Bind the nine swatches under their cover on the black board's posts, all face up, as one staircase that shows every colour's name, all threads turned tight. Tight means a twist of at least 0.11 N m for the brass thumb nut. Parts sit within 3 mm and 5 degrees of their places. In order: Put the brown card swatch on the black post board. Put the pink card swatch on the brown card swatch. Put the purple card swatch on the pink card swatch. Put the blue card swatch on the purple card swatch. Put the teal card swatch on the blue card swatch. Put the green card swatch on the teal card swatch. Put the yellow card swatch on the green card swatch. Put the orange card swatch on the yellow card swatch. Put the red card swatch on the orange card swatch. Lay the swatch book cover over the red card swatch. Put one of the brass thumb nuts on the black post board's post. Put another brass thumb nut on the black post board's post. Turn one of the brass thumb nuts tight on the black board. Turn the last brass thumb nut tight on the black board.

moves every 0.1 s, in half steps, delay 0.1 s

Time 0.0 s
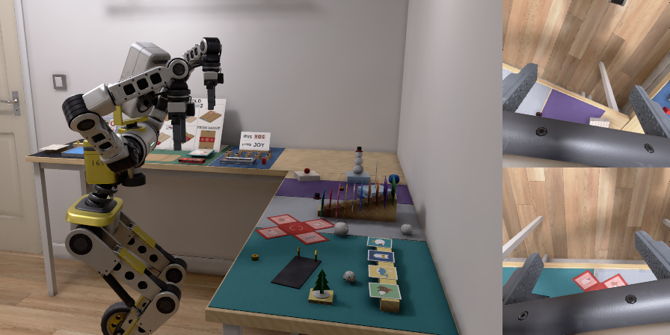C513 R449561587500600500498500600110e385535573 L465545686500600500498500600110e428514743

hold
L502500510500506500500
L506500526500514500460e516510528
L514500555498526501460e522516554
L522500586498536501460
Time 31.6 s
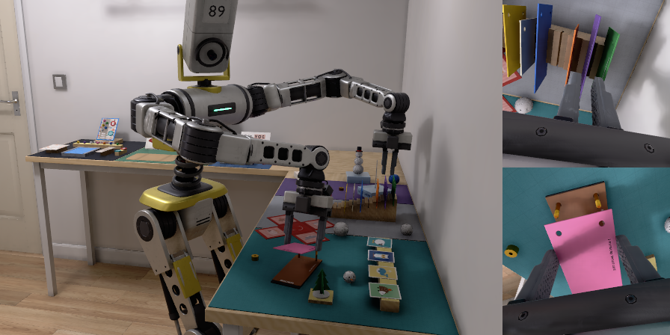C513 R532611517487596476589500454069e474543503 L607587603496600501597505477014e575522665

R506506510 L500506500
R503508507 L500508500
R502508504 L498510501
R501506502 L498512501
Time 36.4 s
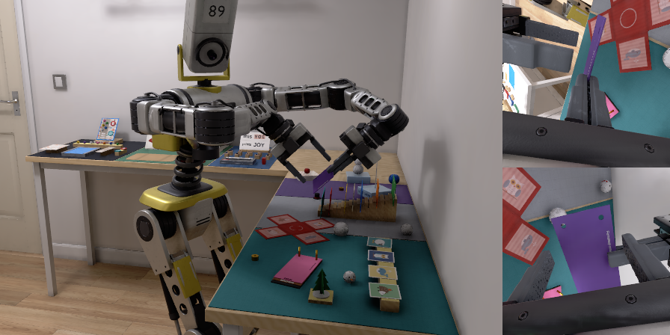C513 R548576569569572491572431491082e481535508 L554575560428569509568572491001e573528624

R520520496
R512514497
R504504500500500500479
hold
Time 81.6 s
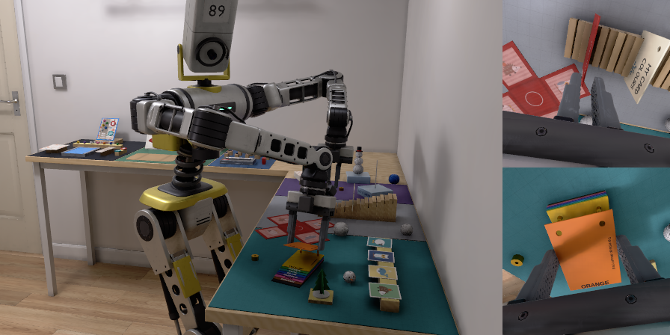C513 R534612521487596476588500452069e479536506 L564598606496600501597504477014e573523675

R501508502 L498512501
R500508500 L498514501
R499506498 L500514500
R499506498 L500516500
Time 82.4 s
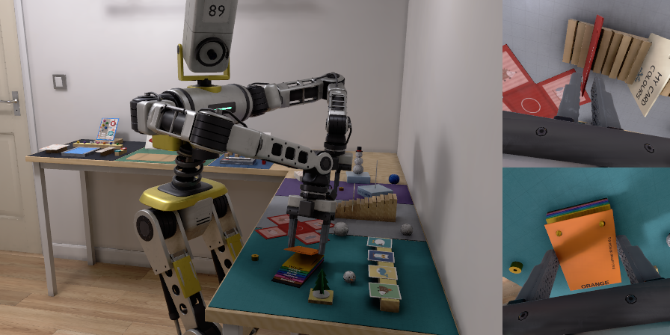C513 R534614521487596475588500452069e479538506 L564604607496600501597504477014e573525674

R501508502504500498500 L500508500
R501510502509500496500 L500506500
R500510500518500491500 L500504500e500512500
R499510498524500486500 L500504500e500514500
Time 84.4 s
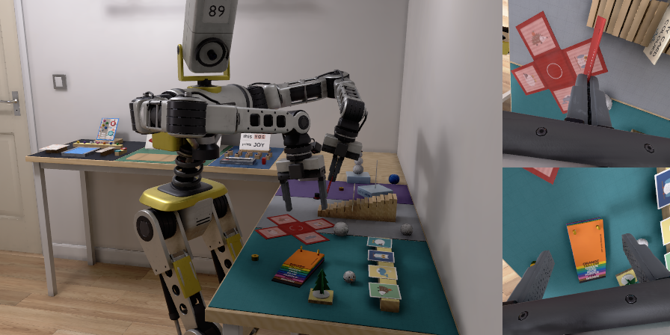C513 R536587536523597490590475464082e466525499 L560587589468594506593533482001e577522653

R513428585492482464500 L474458394507494549500e498518384
R518440588491480463500 L476458398507494549500e490530385
R528468590490480461500 L482464414506494541500e484528403
R535496587490480461500 L489472435503496529500e482522430
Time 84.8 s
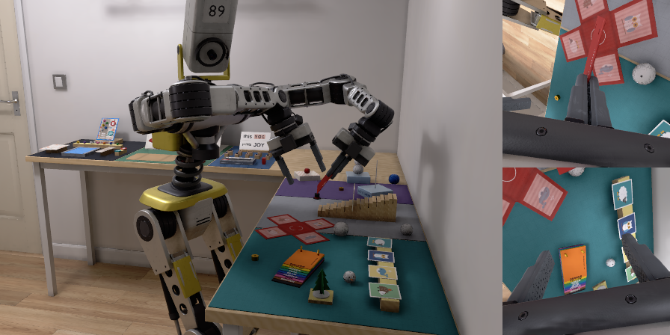C513 R539573552546588489585452477082e469519501 L555579569440579510578561488001e576526634

R536514572492482469500 L495484465502496516500e489512461
R529518551495488476500 L498496486
R518514527499494487500 L501500497
R506506510500496496500
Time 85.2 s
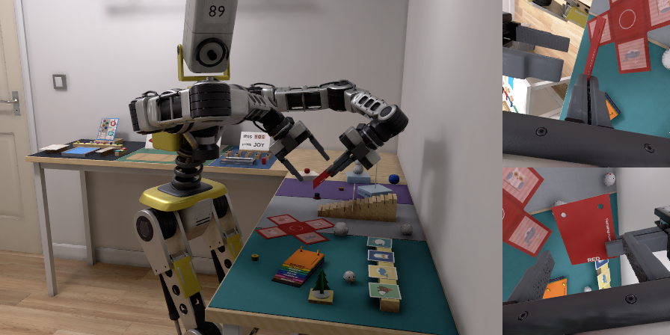C513 R546575567567574490573433490082e480522508 L554576560428569510569572491001e573529624

hold
hold
R500500500
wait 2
R508508499
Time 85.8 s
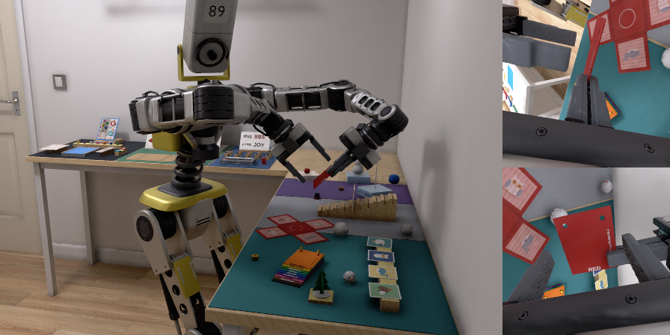C513 R547575569568572492572431491082e480523508 L554575560429569510569572491001e573529624

R516516496
R522520495499500498500
R522520495
R514514498
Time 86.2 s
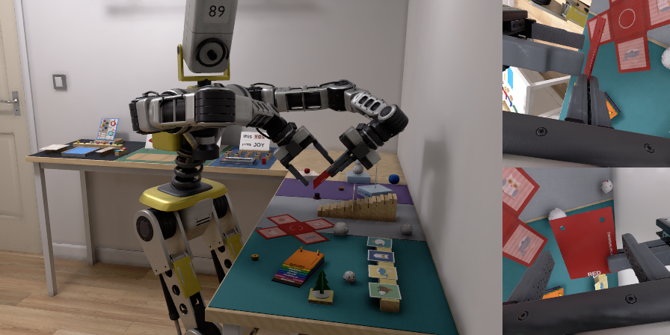C513 R550578568569572491572431491082e481525509 L554575560429569510569572491001e573529624

R506504500502500499479
hold
hold
hold
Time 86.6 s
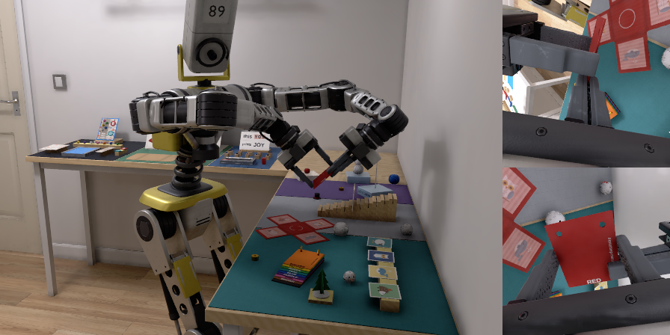C513 R551580568569572492571430491069e482526509 L554575560429569510569572491001e573529624

L500500500500500500513
R499500498500502500490
hold
hold
L502498499
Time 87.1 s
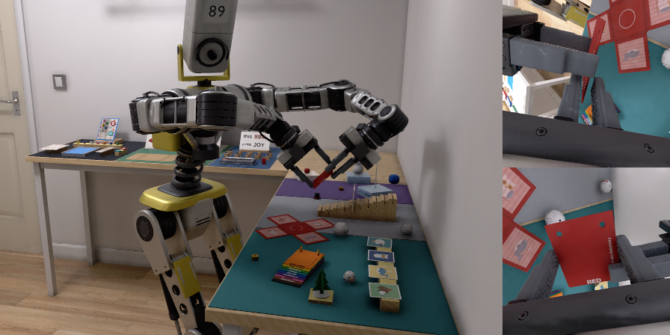C513 R551580568569572491571430490069e482526509 L554575560429569510569572491014e573529624

R496504502 L508492499
R489510500 L516484498
R479520487499504507500 L524480501499500498500
R473530466499508518500 L531482507498502494500
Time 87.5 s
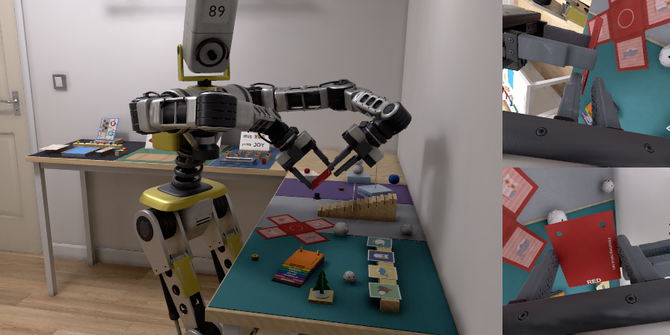C513 R550581568569572491571431490069e482527509 L556573560429569510569572491014e573528623

R471540434500516532500 L534502529496502484500
R469548407500524543500 L535526555495504472500
R469552398498528548500e475494482 L541540574494504464500e519476585
R469556398497526546500 L545544583493504457500e514474594
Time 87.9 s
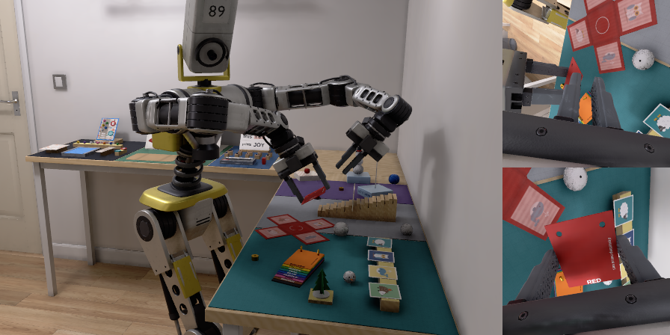C513 R543592549542589482586455477069e476527504 L565577570443582508581557487014e576524635

R471562402497526546500 L545546585493506455500e508480598
R470566406497526545500 L545546585493506455500e501488599
R470562406497524545500 L549548588493506455500e496496601
R472552410498522542500 L550546590492506454500e490502601
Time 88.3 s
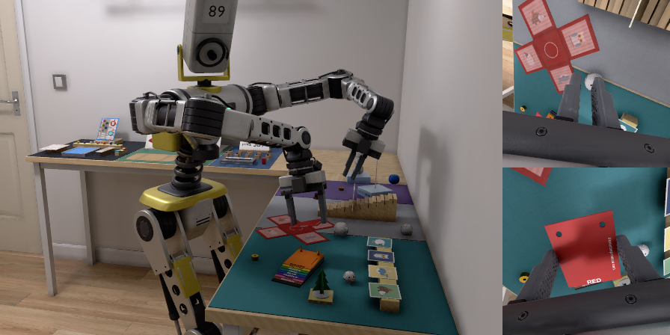C513 R536605529506597476591484461069e475531503 L575587589473596505594527481014e576521656

R478536431498518533500 L542538576492506460500e486506583
R487520458498512520500 L531528554496504469500
R494506479499506509500 L517516530
L506506510500500496500
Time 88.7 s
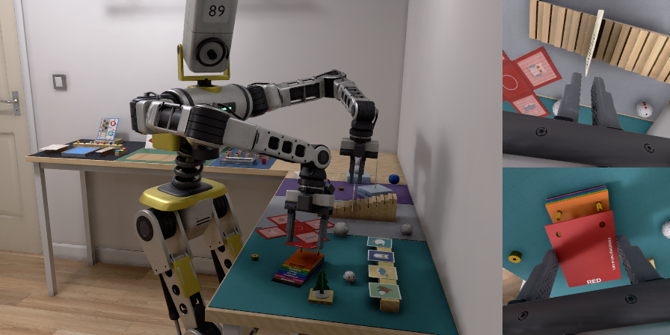C513 R533610518487596476588500453069e477534505 L582593601495600501597505478014e574523669

L501500502
hold
R503500501
R505504507498502501500
R507506512 L500502500
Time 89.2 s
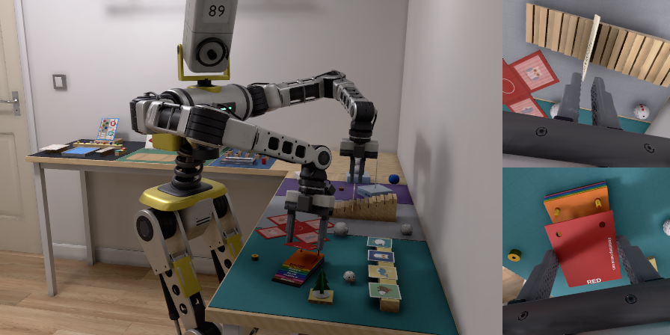C513 R533610518487596476588500452069e478534505 L582593601496600501597504478014e574523671

R508508514 L500504500
R506506510 L498506501
R503506507 L497508499
R502506504 L497510499
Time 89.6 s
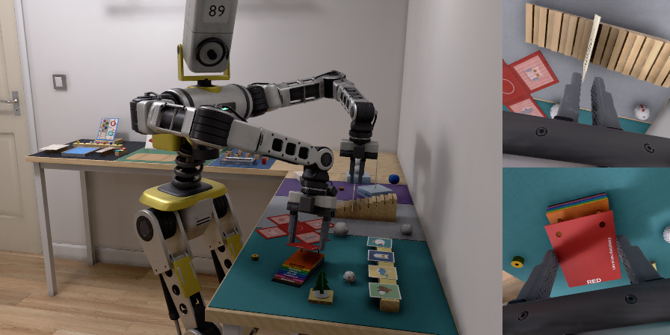C513 R534612521486596475587500451069e480535507 L582594601496600501597504478014e574523670

R501508502 L498512501
R500508500 L500512500
R500506500 L500514500
R500506500 L500516500
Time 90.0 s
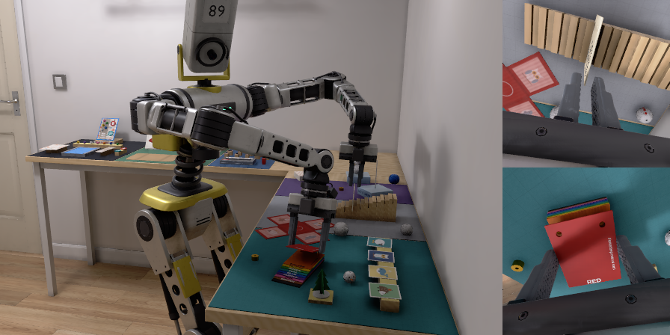C513 R534613521486596475587500451069e480536507 L581596601496600501597504478014e574524670

R500508500 L498516501
R501508502 L500514500
R502506504 L500512500
R502506504 L500510500
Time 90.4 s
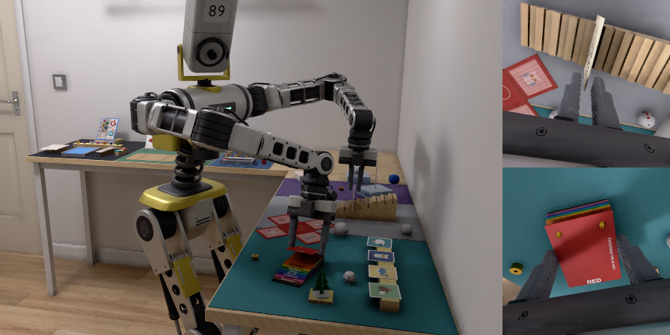C513 R534615521486596475587500452069e480537507 L581600601496600501597504478014e575525670

R501508502504500498500 L500508500
R500508500509502494500 L500506500
R499508498518502491500 L500504500
R499508498524500486500
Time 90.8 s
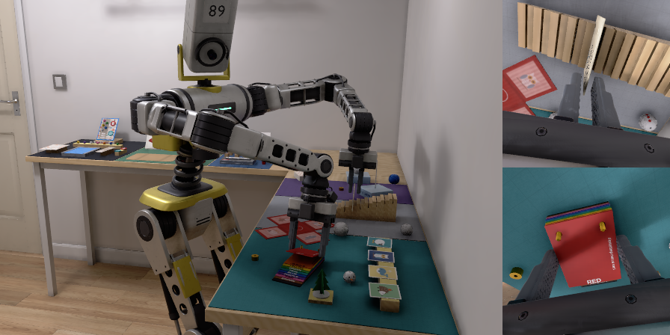C513 R535616522489597480587500451069e478538505 L581601602496600501597504478014e575526669

R498508496523500486500
R499506498518500491513 L500500500500500500486
R500504500
R500502500504500498500
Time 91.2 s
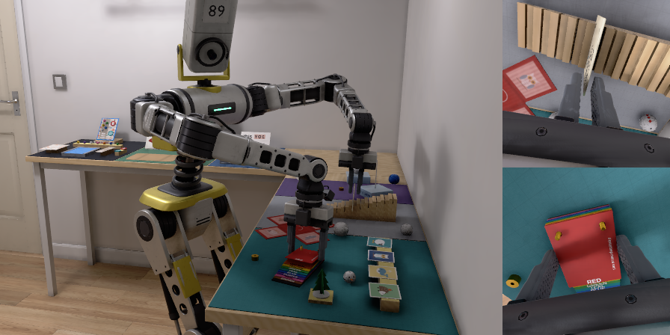C513 R534618521497600494587500451076e472540501 L581601602496600501597504478001e575526669

hold
R500498500 L500498500
R500488500 L500490500
R500474500 L500476500
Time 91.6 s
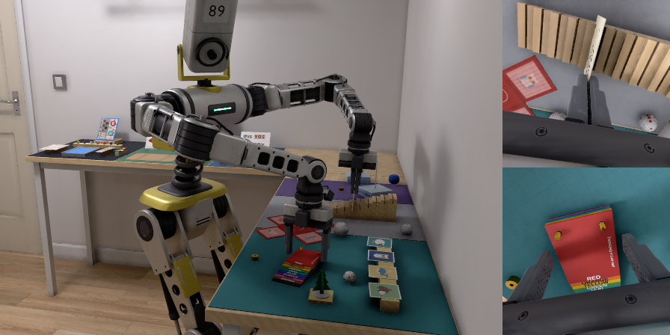C513 R534618521497600495587500451082e471541501 L581601602496600501597504478001e575526670

R501450502499500498500 L501458497
R501426508498498496500 L500446494502500504500
R502410527497492488500 L486448477503498512500e502476478
R504406548494488481500 L469458456505498522500e508478451
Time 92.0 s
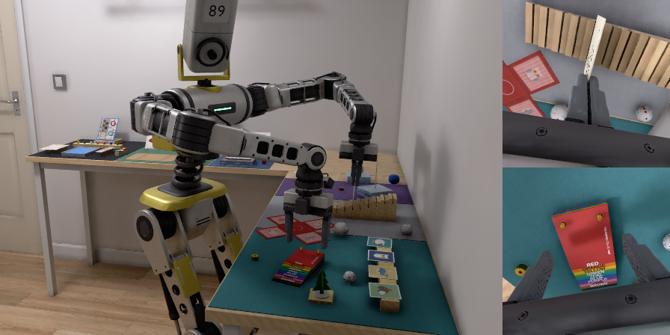C513 R535605523500600495588497452082e469533499 L581592600494600502597507478001e574522668

R507410564493486473500 L454466435505496535500e513488426
R509416574491484467500 L445470419507494543500e512496409
R510420578492482464500 L440472410508494546500
R511420580492480464500 L436470407509494548500
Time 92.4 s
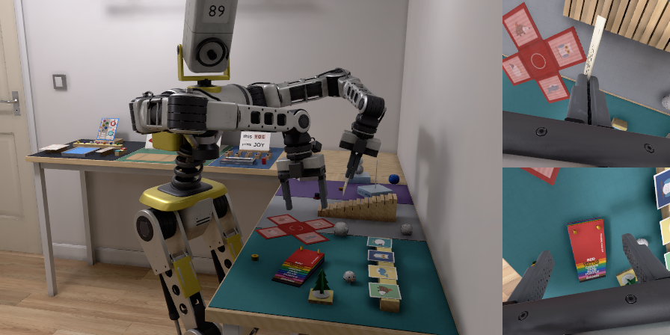C513 R536586537522597490590475463082e467523499 L571584586468595506593533482001e577521650

R513428585491480463500 L436468405508494551500
R517442590490480461500 L439468408507494549500e488528397
R528472590490478461500 L449472423506496541500e483524416
R537500584491480463500 L464478443506496530500e483520438
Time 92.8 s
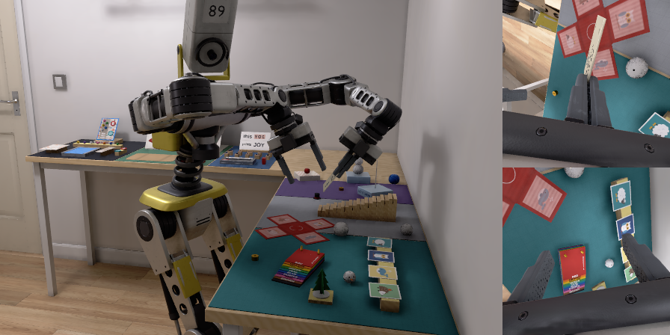C513 R540572555550586488583448479082e472517504 L557578566436577509576564489001e575527628

R535516570493484468500 L481490469502498516500
R527518551495488476500 L493498488500498506500
R515512526497492488500
R506504509
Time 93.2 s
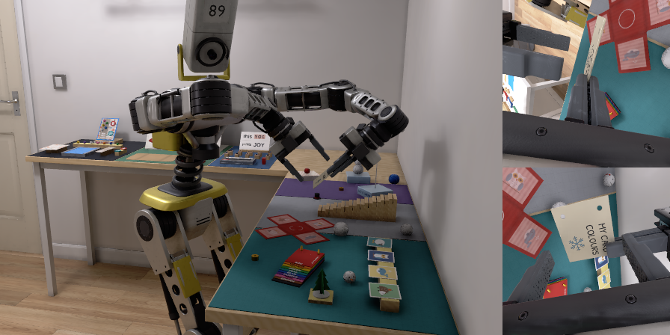C513 R546575569568573491572431491082e480521509 L554576560428569510568572491001e573529624

hold
hold
R508508499
R516516496
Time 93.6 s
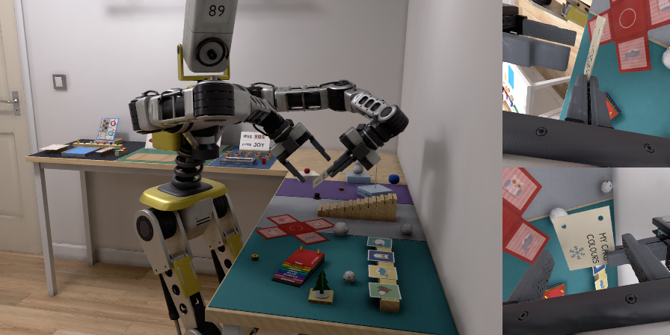C513 R547575569568573491572431491082e480521509 L554576560428569510569572491001e573529624

R519522494
R520522496502502499500
hold
R504504498500500500479
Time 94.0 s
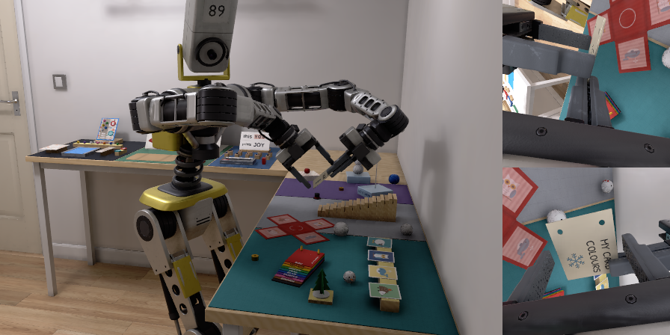C513 R551580568568572491572431490082e482524509 L554576560428569510569572491001e573529624

hold
hold
hold
L501498502500500500513
hold
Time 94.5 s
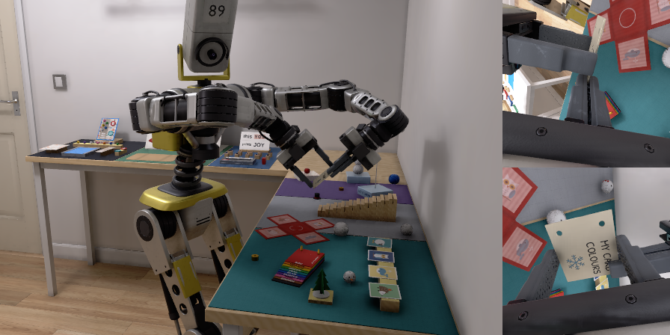C513 R551580568568572491572431490069e482524510 L554576560428569509569572491001e573529624

L500500500
hold
L500500500
R496504502 L508492499
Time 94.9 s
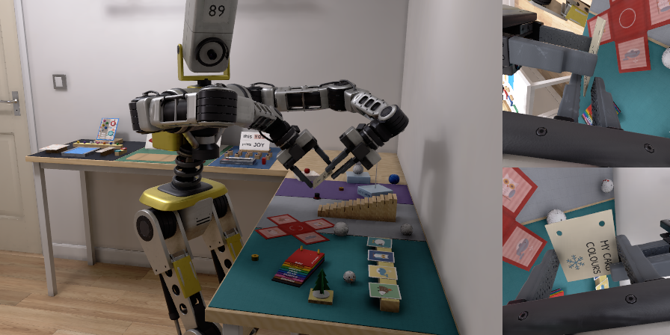C513 R551580568568572491572431490069e482524509 L554576560428569509569572491014e573529624

R491510499 L517484500
R481522486500504506500e494500496 L523476499
R474530467500510515500 L527474508499498498500
R469538435499518530500 L526484533499490492500
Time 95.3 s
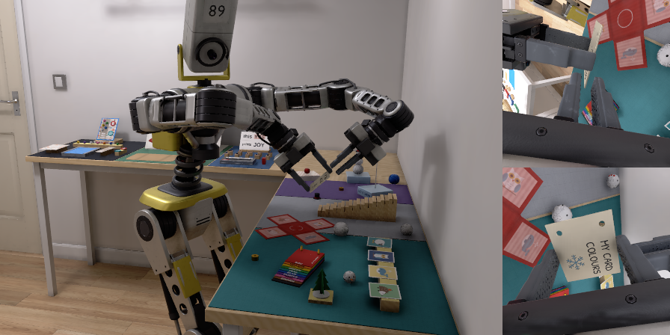C513 R547584565564576489575435488069e480525508 L558571561429570509569572491014e573527624

R469546407498524544500 L523496562499482487500
R471552397498526548500 L521502584500478483500e520474619
R472556399498526548500 L521502595501480480500e510474625
R471562402497526546500 L523502599501482480500e500482621
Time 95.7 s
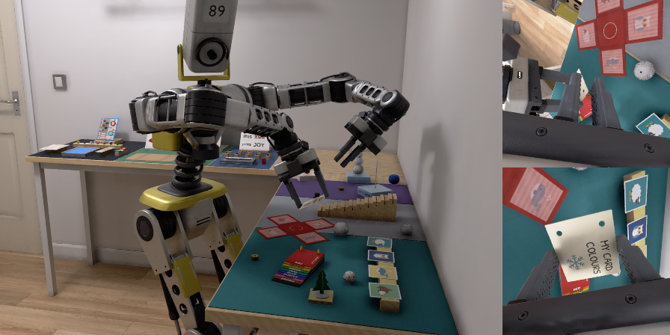C513 R542593547537591480588459475069e476525505 L563571574436577500577564500014e577524640

R472566405498526544500 L523504599501482482500e491492616
R474560409498524542500 L524504602503480481500e482500615
R474550415497522540500 L527502608504480479522e472506617
R480534435498518531500 L526502611504480479500e464512612
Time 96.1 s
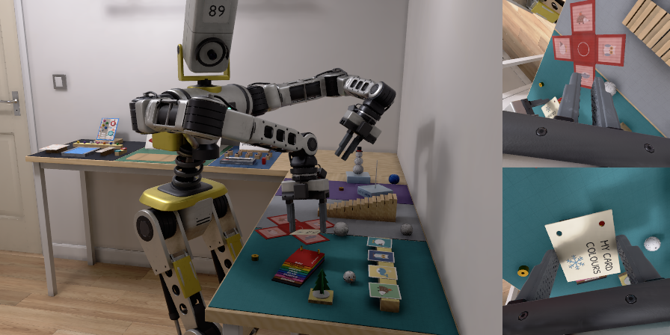C513 R536606526502597476590488459069e476530504 L568571596448585492584553513016e575522666

R486520456498512522500 L526502611505480481500e457522606
R493508477 L526502612507480480500e451530598
R496504491499502503500 L528502612507480480500
R499500498 L528502612508480482500
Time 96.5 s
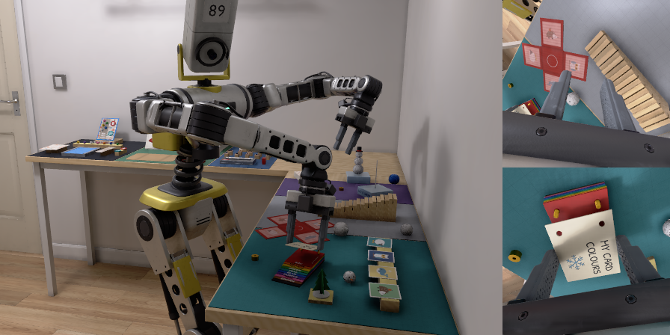C513 R533610518487596476588500452069e478533505 L574572620464592488588538527036e566526690

L528504612510480481500
R503500501500500500500 L526510612511480480500
R500500500 L526518612511482480500e435554552
L527530608510482483500
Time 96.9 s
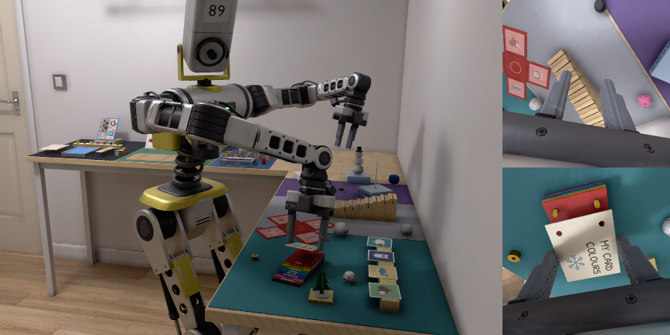C513 R533610518487596476588500452069e478533505 L580574647481598490587521544036e549539709

L525542604511482485500
L524554602511482485500e433530536
L523562599511482485500e434508533
L523570592512482487500
